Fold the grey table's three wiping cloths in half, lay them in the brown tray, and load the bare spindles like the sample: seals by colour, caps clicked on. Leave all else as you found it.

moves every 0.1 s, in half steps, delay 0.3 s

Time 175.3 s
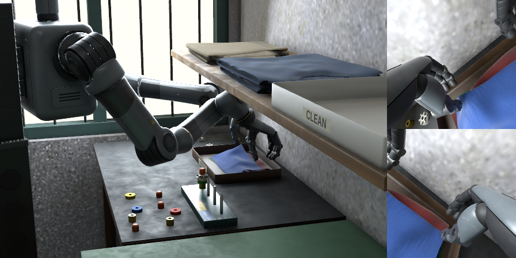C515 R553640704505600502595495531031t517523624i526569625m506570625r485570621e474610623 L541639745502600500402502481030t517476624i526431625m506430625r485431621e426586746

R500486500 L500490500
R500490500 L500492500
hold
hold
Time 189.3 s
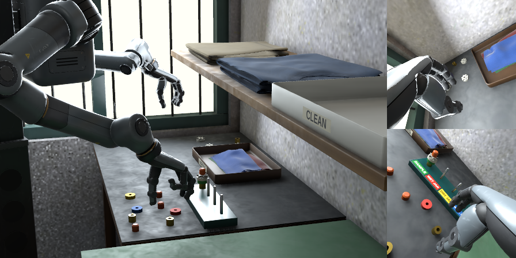C515 R482639608500600500586500550071t517503624i527589625m506590625r487540567e397550547 L477610762505600502411505455036t517479624i526428625m506427624r485427621e363564765

R496518496t500503500i500496500m500495500
R498518498t500502500
R498518498t500502500i500497500
R498516498t501519497i499490499m500491498r500500498
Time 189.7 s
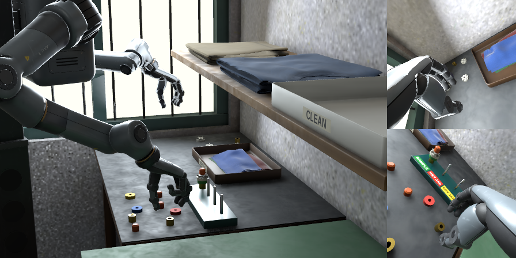C515 R481643607500600500587500550046t517516624i526578625m506579625r487540567e397552549 L477610762505600502411505455036t517479624i526428625m506427624r485427621e363564765

R498518498t500503500i500498500m500498500r500500499
R498518498t500498500i500502500m500501500r500500501
R500518500r500500501
R500518500
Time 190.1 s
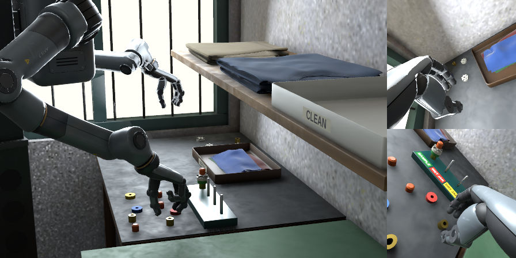C515 R481647606500600500586500550031t517524623i526571624m506572624r487540566e396554550 L477610762505600502411505455036t517479624i526428625m506427624r485427621e363564765

R500516500
R500514500
R500510500
R500506498
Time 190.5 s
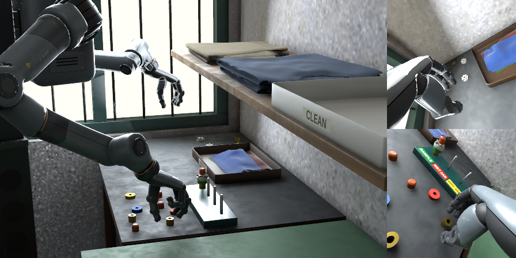C515 R481651606500600500586500550041t517518624i526575625m506575624r487540567e396556551 L477610762505600502411505455036t517479624i526428625m506427624r485427621e363564765

hold
R500500500
hold
hold
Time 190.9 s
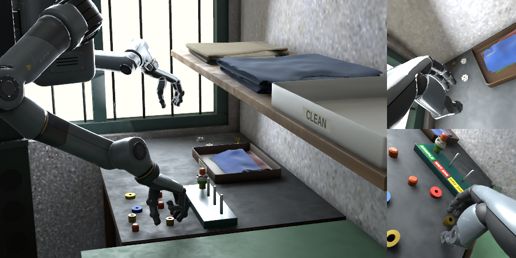C515 R481653606500600500586500550041t517518624i526575625m506576624r487540567e397558552 L477610762505600502411505455036t517479624i526428625m506427624r485427621e363564765

R500500500t500506500i500495500m500495500
hold
Rt500506500m500495500
Rt500505500i500495500m500495500
Rt500504500i500495500m500495500
Rt500504500i500495500m500495500
Rt500504500i500495500m500495500
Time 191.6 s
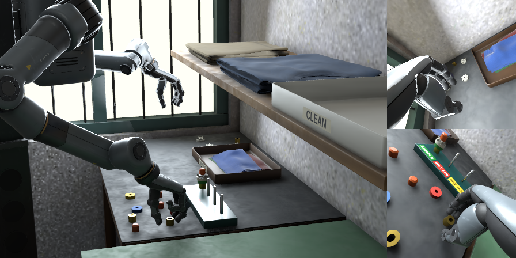C515 R481653606500600500586500550032t517523624i526571625m506571624r487540567e397558552 L477610762505600502411505455036t517479624i526428625m506427624r485427621e363564765

Rt500504500i500495500m500495500
Rt500504500i500495500m500495500
Rt500505500i499495500m500495500
Rt500505500i499495500m500495500
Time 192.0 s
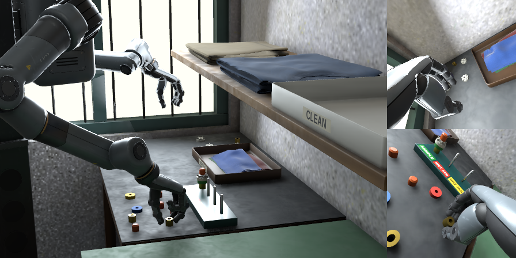C515 R481653606500600500586500550021t517528624i525566625m506565624r487540567e397558552 L477610762505600502411505455036t517479624i526428625m506427624r485427621e363564765

Rt500504499i500498499m500499499
Rt501512496i500495498m500496498r500500497
Rt502520492i499491496m500492495
Rt502520492i499490496r500500497
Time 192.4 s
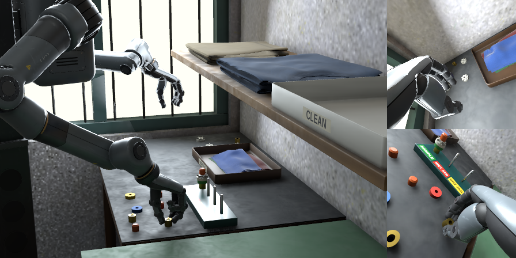C515 R481653606500600500586500550014t517531624i525561625m506560625r487540567e397558552 L477610762505600502411505455036t517479624i526428625m506427624r485427621e363564765

Rt502519493i499489496m500489495r500500497
Rm500490496r500500497
R500500500r500500497
Rr500500497
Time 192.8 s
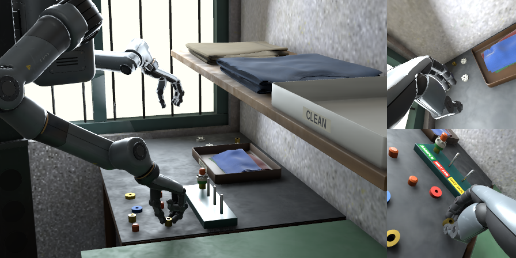C515 R481653606500600500586500550010t517534623i525561624m506560624r487540564e397558552 L477610762505600502411505455036t517479624i526428625m506427624r485427621e363564765

hold
Rr500501497
hold
hold
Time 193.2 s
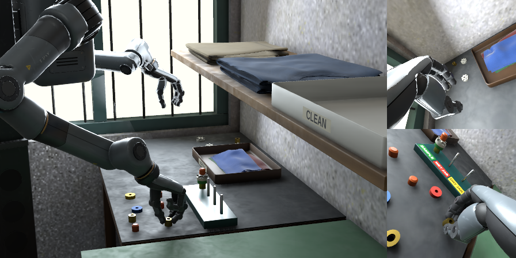C515 R481653606500600500586500550010t517534623i525561624m506560624r487540559e397558552 L477610762505600502411505455036t517479624i526428625m506427624r485427621e363564765

R502494500r500501499
R502486500
R504478500
R506472502
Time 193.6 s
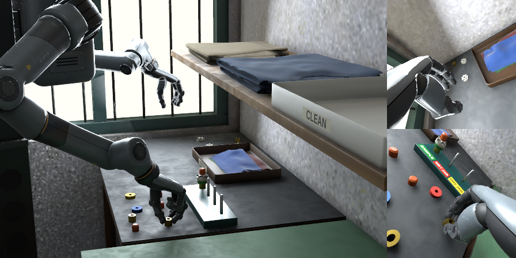C515 R481652606500600500586500550010t517534623i525561624m506560624r487542557e397558552 L477610762505600502411505455036t517479624i526428625m506427624r485427621e363564765

R510466503502500500500
R514464503
R518466499
R522468498
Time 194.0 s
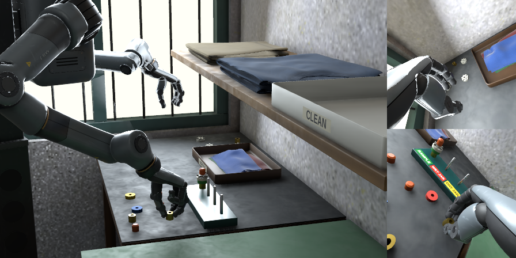C515 R482647607500600500586500550010t517534623i525561624m506560624r487542557e398555549 L477610762505600502411505455036t517479624i526428625m506427624r485427621e363564765

R524470498
R528470496
R530472496
R530474496
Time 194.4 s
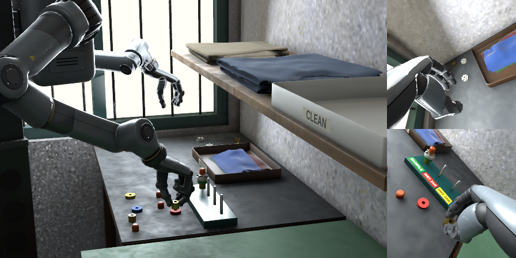C515 R486640606500600501586500550010t517534623i525561624m506560624r487542557e401552547 L477610762505600502411505455036t517479624i526428625m506427624r485427621e363564765

R533476494e533486483
R533478494e535486483
R535486493e535492487
R537492491t501518494r500501499e535496489
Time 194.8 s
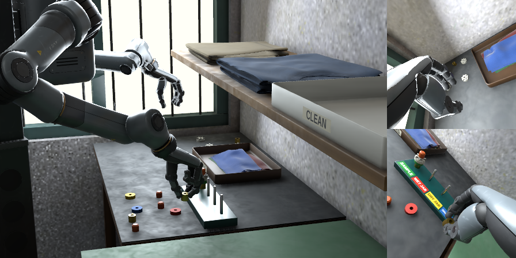C515 R492635605500600501587500550010t517534623i525561624m506560624r487542557e407549543 L477610762505600502411505455036t517479624i526428625m506427624r485427621e363564765

R539494489e535498491
R539496491e535498493
R537498491e533496493
R531498492e531496494
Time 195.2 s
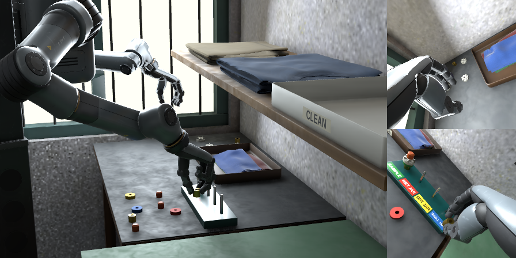C515 R501632603500600501587500550010t517534623i525560624m506560624r486543556e416547539 L477610762505600502411505455036t517479624i526428625m506427624r485427621e363564765

R523498494
R516498497
R508498499500500498500
hold
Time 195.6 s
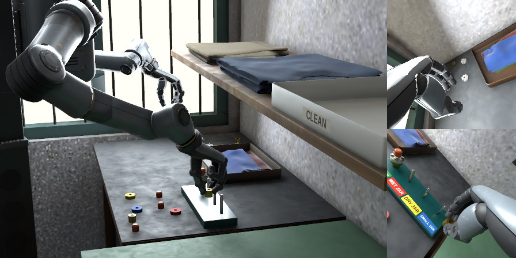C515 R508631601500600500587500550010t517534623i525560624m506560624r486543556e423546538 L477610762505600502411505455036t517479624i526428625m506427624r485427621e363564765

hold
hold
R502500504
R504500506
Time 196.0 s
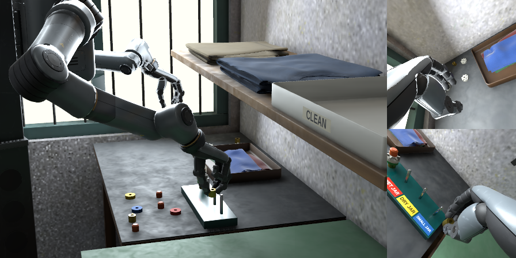C515 R509631601501600500587499550010t517534623i525560624m506560624r486543556e423547538 L477610762505600502411505455036t517479624i526428625m506427624r485427621e363564765

R505500510
R507500515
R511500517
R513500519
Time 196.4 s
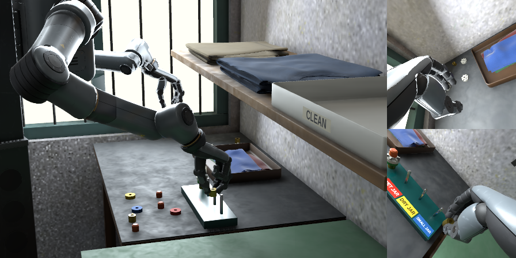C515 R510631603501600500587499550010t517534623i525560624m506560624r486543556e424548538 L477610762505600502411505455036t517479624i526428625m506427624r485427621e363564765

R512500521
R513500519500500502500
R511500519
R511502519
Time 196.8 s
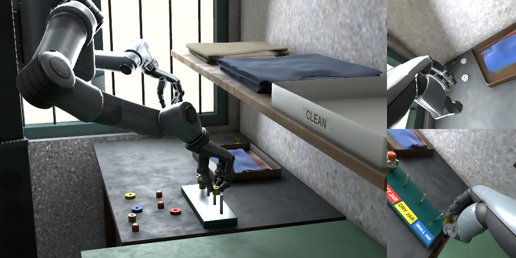C515 R512631607501600500587499550010t517534623i525560624m506560624r486543556e427551539 L477610762505600502411505455036t517479624i526428625m506427624r485427621e363564765

R509504517
R507506511
R504506506
R502506502
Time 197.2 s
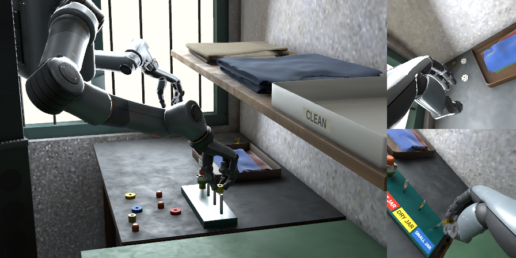C515 R514632610500600500587500550010t517534623i525560624m506560624r486543556e430553540 L477610762505600502411505455036t517479624i526428625m506427624r485427621e363564765

R500504500
hold
hold
R500500500
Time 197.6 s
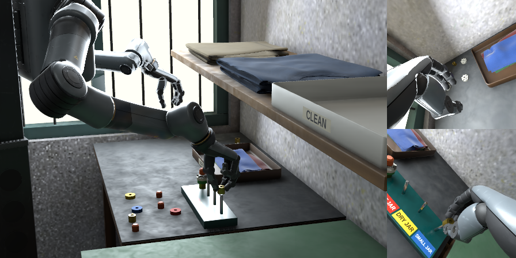C515 R515633611500600500587500550010t517534623i525560624m506560624r486543556e432556541 L477610762505600502411505455036t517479624i526428625m506427624r485427621e363564765

R500502500
R500504500
R500506500
R500508500
R500508500
R500510500
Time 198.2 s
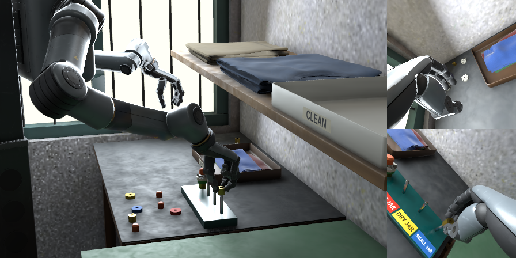C515 R515634611500600500587500550010t517534623i525560624m506560624r486543556e432556541 L477610762505600502411505455036t517479624i526428625m506427624r485427621e363564765

R500512500
R500512500
R500510500
R500510500
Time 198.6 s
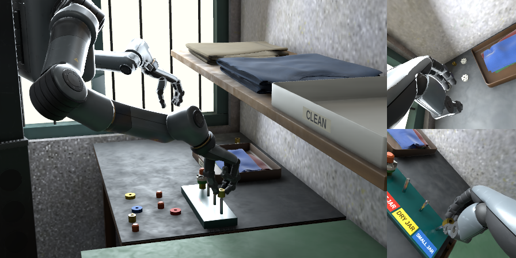C515 R515636611500600500586500550010t517534623i525560624m506560624r486543556e432557542 L477610762505600502411505455036t517479624i526428625m506427624r485427621e363564765

R500510500t500518494m500490495
R500510500
R500510500
R500510500
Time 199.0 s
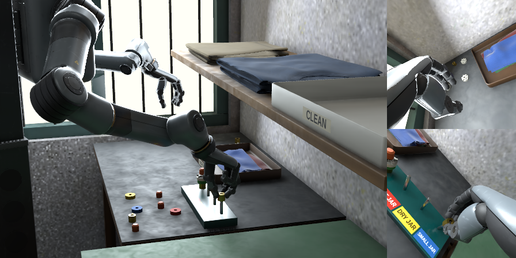C515 R515639611500600500587500550010t517534623i525560624m506560624r486543556e431559543 L477610762505600502411505455036t517479624i526428625m506427624r485427621e363564765

R500510500
R498510500
R498510498
R500510498
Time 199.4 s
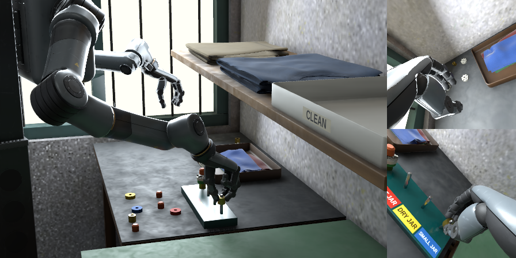C515 R515640611500600500586500550010t516533623i525560624m506560624r486543556e431560543 L477610762505600502411505455036t517479624i526428625m506427624r485427621e363564765

R500512500
R500512500
R500510500
R500510500
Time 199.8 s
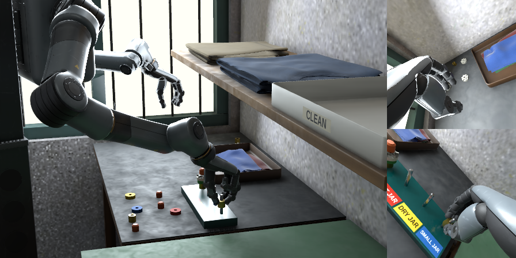C515 R515643611500600500586500550010t516533623i525560624m506560624r486543556e431562544 L477610762505600502411505455036t517479624i526428625m506427624r485427621e363564765

R500510500
R500508500
R500508500
R500508500
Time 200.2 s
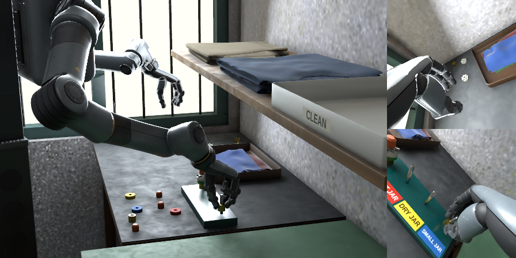C515 R515645611500600500586500550010t516533623i525560624m506560624r486543556e431563545 L477610762505600502411505455036t517479624i526428625m506427624r485427621e363564765

hold
R500502500
hold
hold
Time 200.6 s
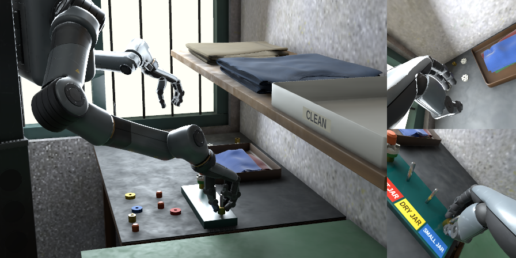C515 R515647611500600500586500550010t516533623i525560624m506560624r486543556e431564546 L477610762505600502411505455036t517479624i526428625m506427624r485427621e363564765

Rt502514496i499492498m500492497
Rt501505499i500497499m500497499
Rt500499500i500501500m500501500
Rm500502500
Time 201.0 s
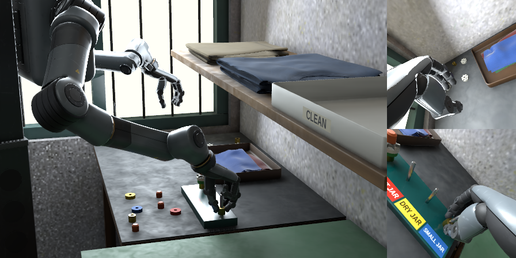C515 R515647611500600500586500550010t516533623i525560624m506560624r486543556e431564546 L477610762505600502411505455036t517479624i526428625m506427624r485427621e363564765

R498502500498500500500t499499500i500502500m500502500
Rt500498500i500502500m500502500
R500500500t500494500i501506500m500506500r500499502
Rt500489500i501513500m500513500r500499505
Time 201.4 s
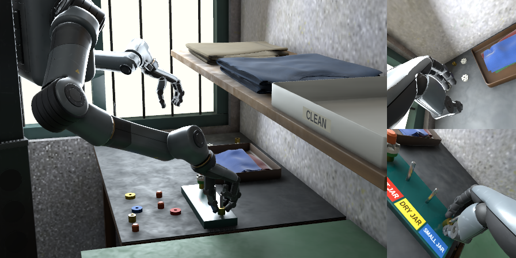C515 R515647611500600500586500550014t516531624i525561624m506561624r486543556e431564546 L477610762505600502411505455036t517479624i526428625m506427624r485427621e363564765

Rt500489500i501512500m500513500r500499506
Rt501492500r500499505
Rm500503500r500499505
Rr500499504
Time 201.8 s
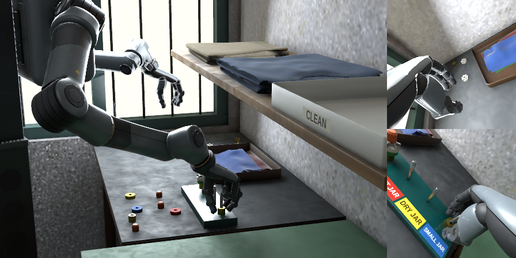C515 R515648611500600499586500550031t516524624i526571625m506570624r487542559e431565546 L477610762505600502411505455036t517479624i526428625m506427624r485427621e363564765

Rr500499504
hold
hold
hold
